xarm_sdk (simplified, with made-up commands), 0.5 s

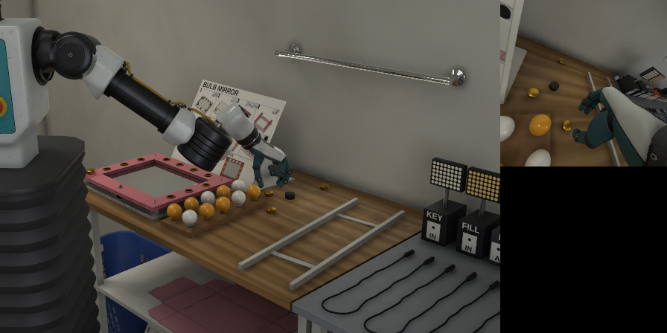R 349 -599 93, 0 0 -100, 27 -96 0, 38, tips 15 20 124, 24 73 126, 6 73 125, -10 41 66, -21 39 59. Base. Camera -1442 -608 779, 94 3 -34, 3 -100 -1
arm.set_servo_cartesian([348.8, -599.1, 92.7, 179.8, 0.3, 15.4])
arm.set_gripper_position(335)
arm.move_thumb(14.9, 20.1, 124.4)
arm.move_index(24.0, 73.0, 125.5)
arm.move_middle(6.3, 73.0, 125.3)
arm.move_ring(-9.8, 40.8, 66.2)
arm.move_little(-21.0, 39.2, 59.3)
base.move(0.0, 0.0, 0.0)

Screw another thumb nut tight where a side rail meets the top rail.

arm.set_servo_cartesian([346.4, -600.4, 75.3, 179.9, -0.2, 14.9])
arm.set_gripper_position(338)
arm.move_thumb(14.3, 19.9, 124.3)
arm.move_index(24.0, 73.1, 125.5)
arm.move_middle(6.0, 73.9, 125.6)
arm.move_little(-21.6, 39.3, 58.9)
base.move(0.0, -0.2, 0.0)
